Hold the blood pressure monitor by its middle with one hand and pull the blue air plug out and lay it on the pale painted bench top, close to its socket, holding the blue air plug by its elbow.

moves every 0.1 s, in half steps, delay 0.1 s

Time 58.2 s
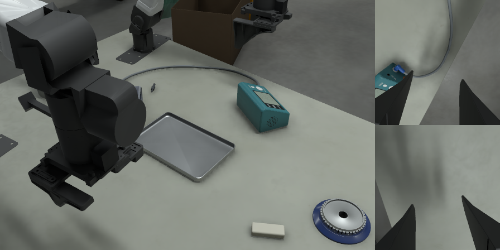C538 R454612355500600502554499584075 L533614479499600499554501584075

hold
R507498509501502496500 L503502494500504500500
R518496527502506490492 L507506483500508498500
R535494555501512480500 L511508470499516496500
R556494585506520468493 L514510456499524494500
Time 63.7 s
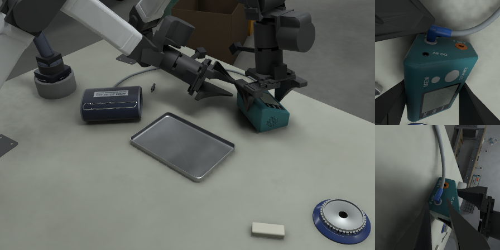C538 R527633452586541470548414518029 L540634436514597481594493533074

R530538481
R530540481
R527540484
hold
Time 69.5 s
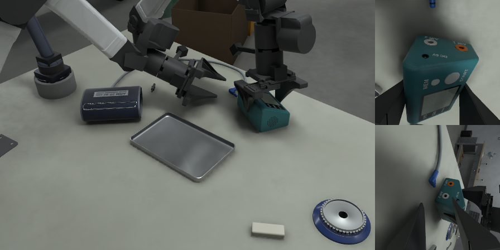C538 R514630453588544484547413518046 L540633436513597481594493533075

R443450468 L486372510
L480352521
L478352533496500499500
L477362539
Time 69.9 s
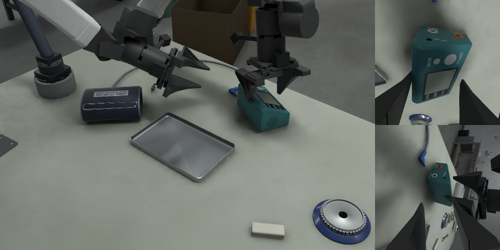C538 R508621449589543485545412517046 L540622435514597480594493533075

R485506491 L477394539
L480430533
hold
hold
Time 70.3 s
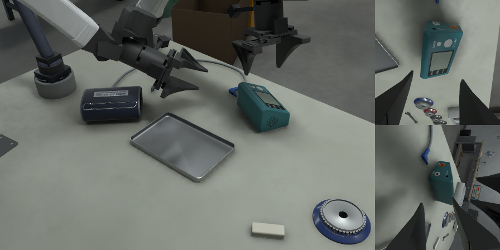C538 R507622449588544484546413518046 L538609438515597479594493533075

L496480511
hold
hold
hold
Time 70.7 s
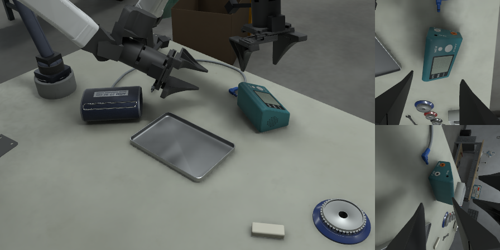C538 R507622449588544484546413518046 L537609440513597481594494533075

hold
hold
hold
hold
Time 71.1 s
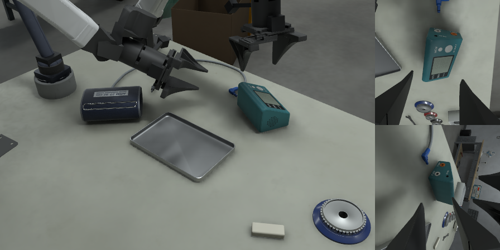C538 R507622449588544484546413518046 L537609440513597481594494533075

hold
hold
hold
hold
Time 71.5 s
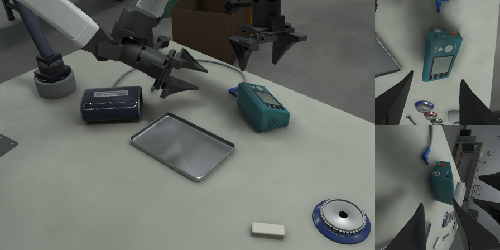C538 R507622449588544484546413518046 L537609440513597481594494533075

done
